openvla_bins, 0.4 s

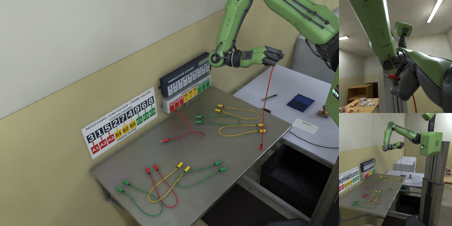R 397 -189 1021, 96 25 14, 17 -13 -98, 2, tips 18 34 106, 18 57 108, 7 45 62, -11 43 56. Base. Camera 1030, -8 -76 -65

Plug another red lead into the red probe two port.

132 127 130 128 128 129 0 128 128 128 128 128 128 128 128 128 128 128 128 130 128 115
